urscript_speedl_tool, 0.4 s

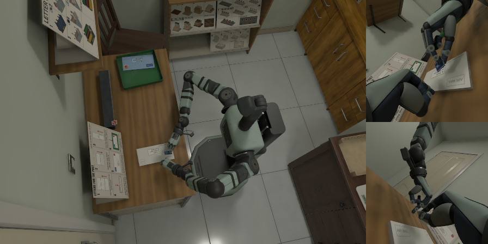R 43 1700 483, -32 71 -63, -31 -70 -64, 0, tips 13 36 104, 14 46 105, 6 37 55, -8 35 49. L 10 1725 418, -29 94 19, 78 35 -53, 0, tips 18 -37 68, 15 -39 104, 5 -37 62, -8 -33 56. Base. Camera 2589, 6 93 37, 100 -7 0

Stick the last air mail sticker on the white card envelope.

speedl(in_tool([0.009, -0.018, 0.020, 0.00, 0.03, -0.02]), a=5) # right
rq_move(255) # right
set_thumb([0.000, 0.000, 0.000]) # right
set_index([0.000, 0.000, 0.000]) # right
set_middle([0.000, 0.000, 0.000]) # right
set_ring([0.000, 0.000, 0.000]) # right
speedl(in_tool([0.000, 0.000, 0.000, 0.00, 0.00, 0.00]), a=5) # left
rq_move(255) # left
set_thumb([0.000, 0.000, 0.000]) # left
set_index([0.000, 0.000, 0.000]) # left
set_middle([0.000, 0.000, 0.000]) # left
set_ring([0.000, 0.000, 0.000]) # left
set_base([0.000, 0.000, 0.000])
